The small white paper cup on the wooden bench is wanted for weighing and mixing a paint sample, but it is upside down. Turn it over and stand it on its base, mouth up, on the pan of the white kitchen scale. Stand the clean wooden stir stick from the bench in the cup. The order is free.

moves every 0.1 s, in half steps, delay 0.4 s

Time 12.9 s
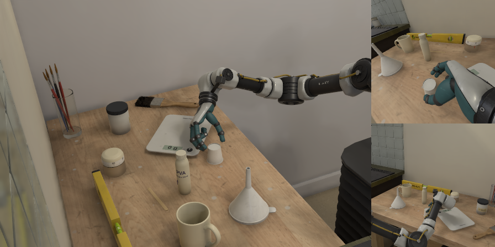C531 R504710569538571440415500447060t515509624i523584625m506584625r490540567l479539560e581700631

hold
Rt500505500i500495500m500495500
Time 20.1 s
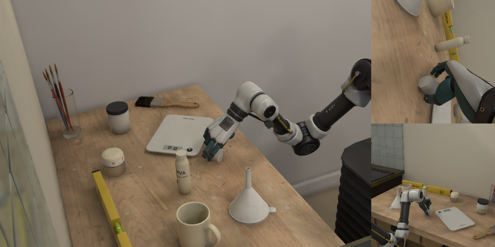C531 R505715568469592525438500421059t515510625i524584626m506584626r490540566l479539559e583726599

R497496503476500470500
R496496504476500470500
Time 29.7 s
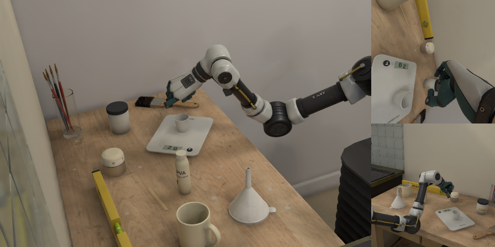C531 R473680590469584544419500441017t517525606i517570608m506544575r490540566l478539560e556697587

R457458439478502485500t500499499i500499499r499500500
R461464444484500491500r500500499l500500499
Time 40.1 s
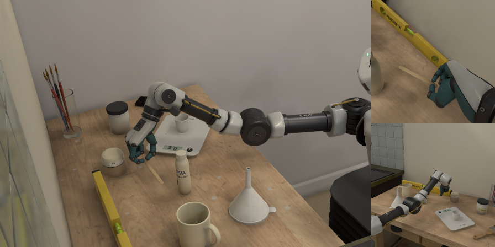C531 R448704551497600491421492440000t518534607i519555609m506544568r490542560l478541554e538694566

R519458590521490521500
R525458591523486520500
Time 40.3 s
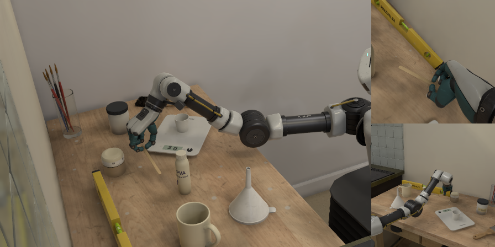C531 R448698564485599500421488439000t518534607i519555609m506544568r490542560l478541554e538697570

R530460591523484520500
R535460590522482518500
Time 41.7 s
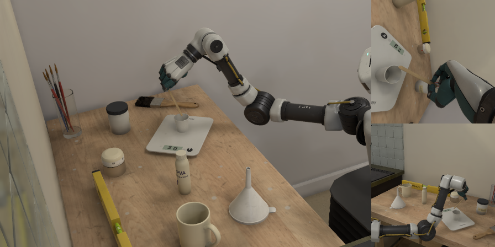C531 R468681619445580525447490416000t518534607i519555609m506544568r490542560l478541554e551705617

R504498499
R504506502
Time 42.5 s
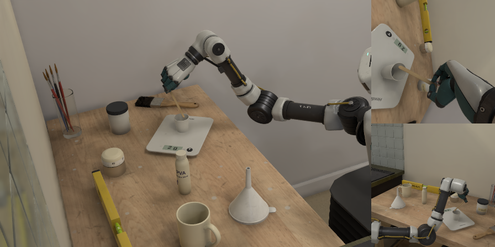C531 R468685620446580524447490416000t518534607i519555609m506544568r490542560l478541554e555707621

R503528500
R503522497
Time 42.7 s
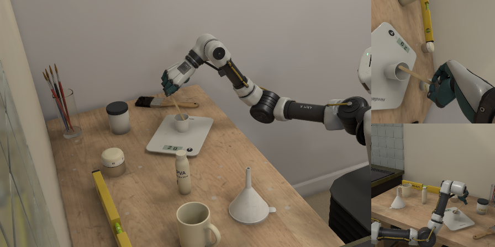C531 R468690620446580524447490416000t518534607i519555609m506544568r490542560l478541554e558709625

R503516497
hold
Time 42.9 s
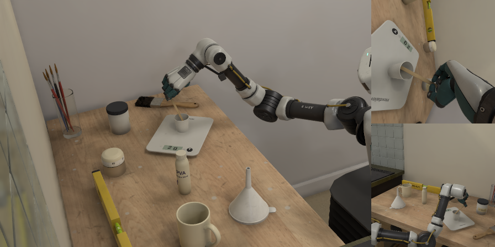C531 R468694621446580524447490416000t518534607i519555609m506544568r490542560l478541554e562710628

hold
hold
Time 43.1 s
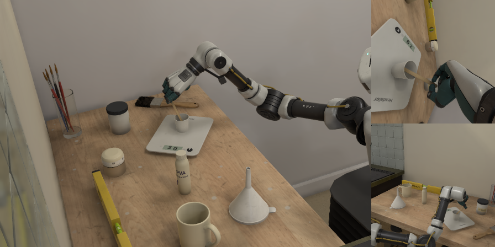C531 R468696620446580524447489416000t518534607i519555609m506544568r490542560l478541554e564711631

hold
hold
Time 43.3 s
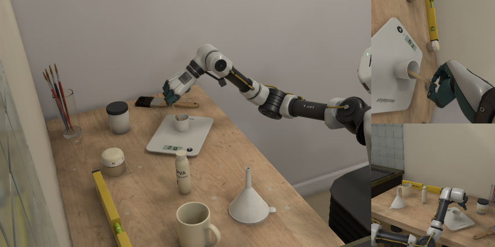C531 R468697620446580524447490416000t518534607i519555609m506544568r490542560l478541554e565711632

R501496499
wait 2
R503496500
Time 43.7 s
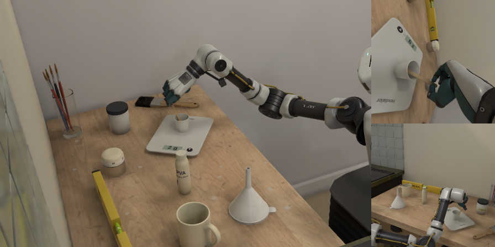C531 R468697620446580524447489416000t518534607i519555609m506544568r490542560l478541554e565711632

hold
Rl500500501
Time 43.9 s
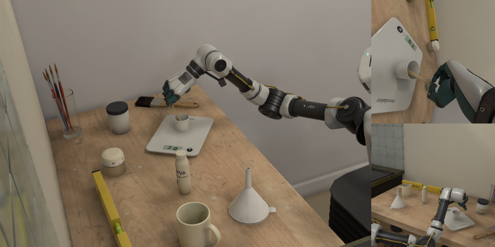C531 R468697620446580524447489416000t518534607i519555609m506544568r490542560l478541554e565711631

Rt500501500i500499500l500500501
Rt500499500i500501500l500500499
Rt500496501i500503500l500500499
Rt500494501i499506500
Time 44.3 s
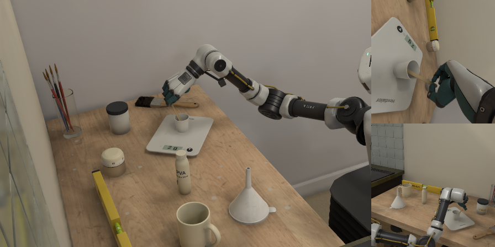C531 R468697621446580524447489416000t518534607i519555609m506544568r490542560l478541554e565711631

Rt500496500i499509499m500500502r500500502l500500502
Rr500499504
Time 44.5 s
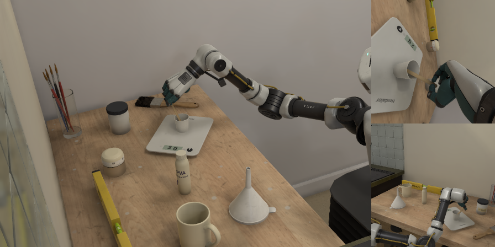C531 R468697621446580524447489416001t518534607i519555609m506544568r490542560l478541554e565711631

Rt500500499m500501503r500499505l501498503
R506494497t499496499i499506500m500500505r500499503l501498503
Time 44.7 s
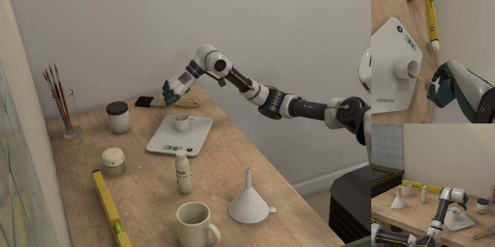C531 R468697620446580524447489416005t518531607i518558609m506544568r490542560l478541554e565711631

R513486494t498484504i498516503r500500502l501499503
R522474489t497484508i498519509
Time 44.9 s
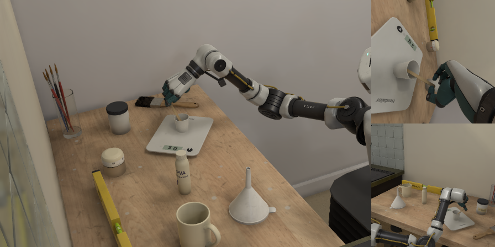C531 R468697620446580524447489416010t518529607i518564608m506544569r490541562l478541555e565711631

R528458486t497486508i498514508r500500501l500500502
R528446486t498493505
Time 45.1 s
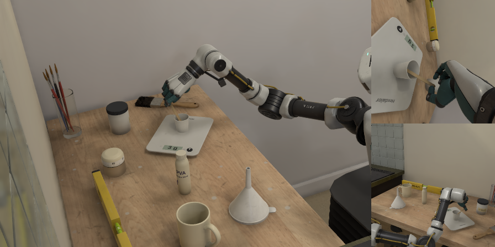C531 R468697620446580524447489416014t517527606i517567608m506544572r490540565l479539557e565711631

R523436487
R519432488
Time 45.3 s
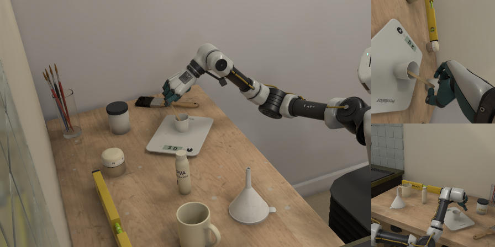C531 R470695619446580524447489416029t516517611i516578612m506544574r490541565l479539558e566710632

R516434491t501499500
R513442494
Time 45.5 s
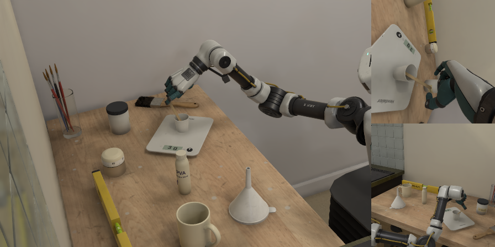C531 R473690618445580524447489416038t514511615i515584616m506544574r490540566l479539559e564709631

R510454496
R507464496
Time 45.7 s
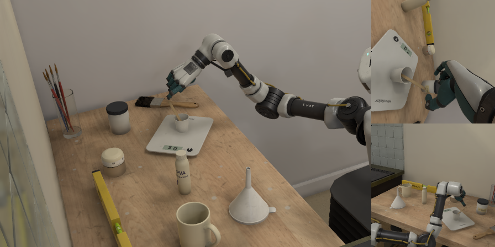C531 R475681617445580524447489416039t514510616i515584617m506544574r490540566l479539560e559708626

hold
R503490497
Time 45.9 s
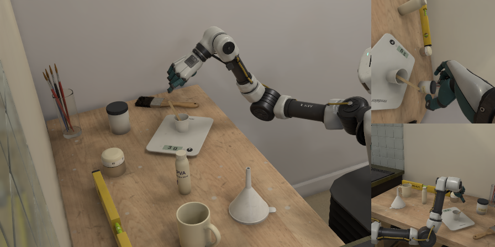C531 R475677616445580524447489416040t515509616i515584617m506544574r490540566l479539560e555705621

hold
hold
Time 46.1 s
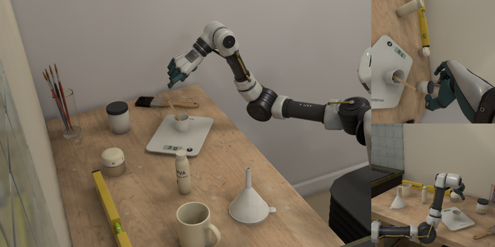C531 R476673616445580524447489416040t515509615i515584617m506544574r490540566l479539560e552703618

hold
hold
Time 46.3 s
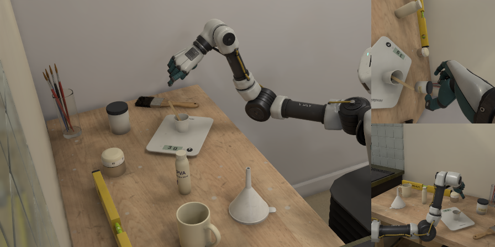C531 R476673616446580524447489416040t515509615i515584617m506544574r490540566l479539560e551702617

hold
hold
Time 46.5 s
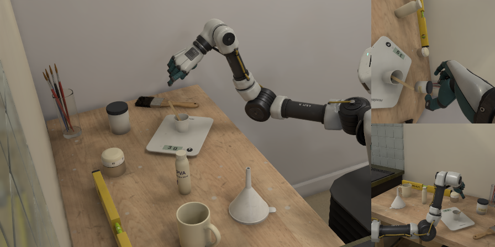C531 R476673616446580524447489416040t515509615i515584617m506544574r490540566l479539560e551702617

hold
hold
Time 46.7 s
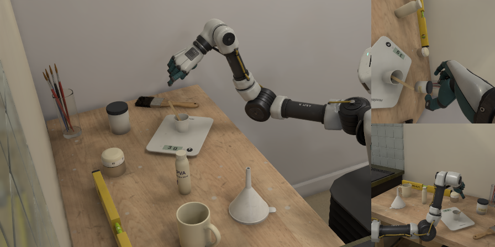C531 R476673616446580524447489416040t515509615i515584617m506544574r490540566l479539560e551702617

hold
hold
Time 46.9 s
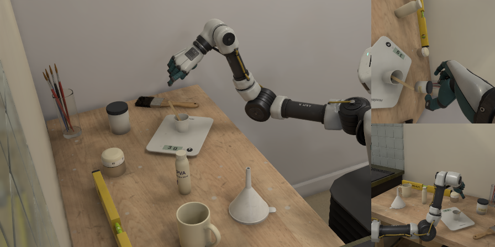C531 R476673616446580524447489416040t515509615i515584617m506544574r490540566l479539560e551702617

hold
hold
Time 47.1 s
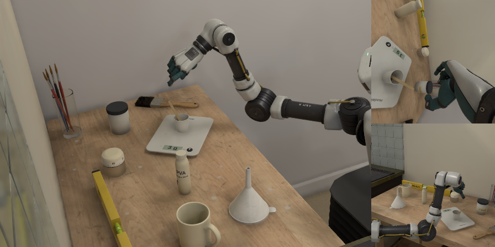C531 R476673616445580524447489416040t515509615i515584617m506544574r490540566l479539560e551702617

done
